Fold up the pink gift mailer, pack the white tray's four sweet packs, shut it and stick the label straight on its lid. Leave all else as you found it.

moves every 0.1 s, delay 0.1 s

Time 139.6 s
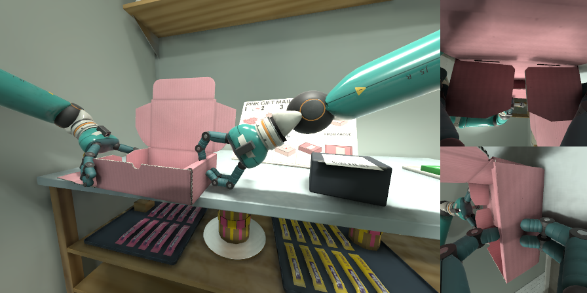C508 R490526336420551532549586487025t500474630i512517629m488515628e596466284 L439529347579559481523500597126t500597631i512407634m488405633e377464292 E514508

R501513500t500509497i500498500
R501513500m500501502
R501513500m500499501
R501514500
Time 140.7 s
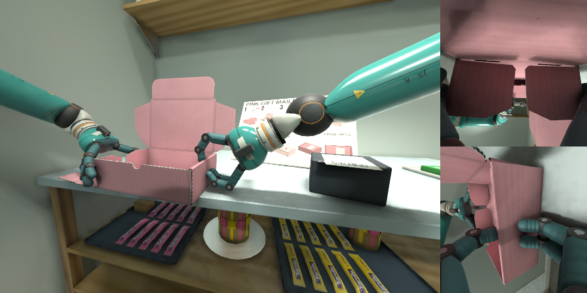C508 R490527336420550532549586488023t500474629i512514628m488514627e596467285 L439529347579559481523500597126t500597630i512407634m488405633e377464292 E514508

Rt500511497m500498501 Lt500496502i500501500m500499499
R502508500498500497500t500505499m500499501 Lt500493505i500502501m500503502
R502501500497500494500t500499500i500501500m500501500 Lt500488508i500506504m500507504
R502496500497501493500 Lt500483510i500511506m500512507
R501491500498501493500t500501500i500501500m500500499 Lt500486508
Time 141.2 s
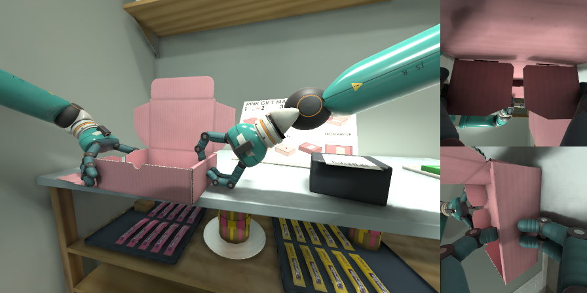C508 R490526335424556531555582485025t500472630i512514628m488515627e595463285 L439529347579559481523500597126t500589636i512412637m488410636e377464292 E514508

R499491500499501491500t500499500i500501500m500501500 Lt500492505m500507504
R496493501498501487500i500502500m500501500 Lt500499502i500501501m500503502
R495496502498502485500t500495500i500510501m500508501 Lt500501500i500499500m500501501
R494497502498502485500t500502500i500507501m500506502 Lt500502499m500500501
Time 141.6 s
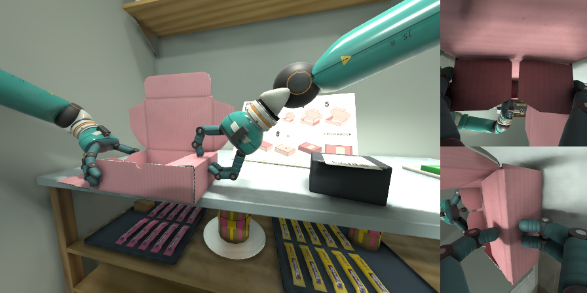C508 R490523336433568531566573482028t500472629i512516629m488517627e591455286 L439529347579559481523500597126t500587637i512415639m488412637e376464292 E514508

R494498501498502484500t500499500i500511502m500512503 Li500497498m500501500
R495499501498502482500t500499500i500508501m500511502e467477505 Lt500499501i500499500m500503502
R496500501498502481500t500498500m500511502e465478504 Lt500499501i500499499m500502501
R496501501498502480500t500501500i500502500m500502501 Li500499500
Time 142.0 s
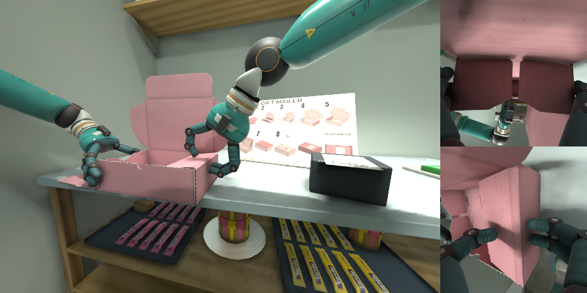C508 R488523336453583530581554478041t500470629i512527630m488530630e579446288 L440529347579559481523500597126t500589637i512413638m488412638e377464292 E514508

R498504500499502480500t500501500i500501500m500498500
R498505500499501480500m500495500
R499506500499501479500
R499508500499501480500i500498500
